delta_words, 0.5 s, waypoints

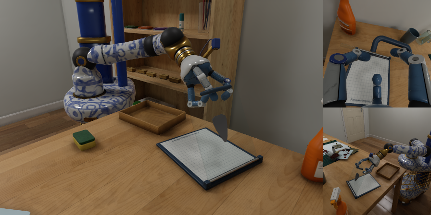R 136 209 529, 41 50 -76, -91 13 -40, 39, tips 0 -24 135, 32 23 148, -16 10 108. Camera 362, 0 39 92, 100 1 0

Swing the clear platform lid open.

R left 3 up 22 near 20 tipnear 17 cw 4 tipleft 5 open 6t500501497i511499498m500500501
